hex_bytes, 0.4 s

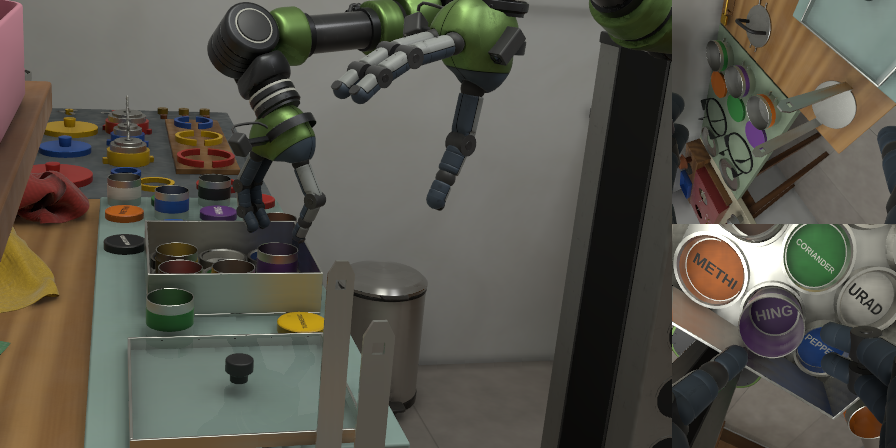R -49 367 1156, 0 100 0, -81 0 59, 50, tips 0 -34 145, 12 33 147, -12 33 146. L 67 171 790, -54 72 -43, 57 69 44, 126, tips 0 75 145, 12 -74 147, -12 -74 147. Base. Camera 457, 2 30 95, 100 -7 0

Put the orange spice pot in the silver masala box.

476AE47E67F27FC8D998C8007F38018008008008008008008058007FF800800800000800800800800800800800800800800800800
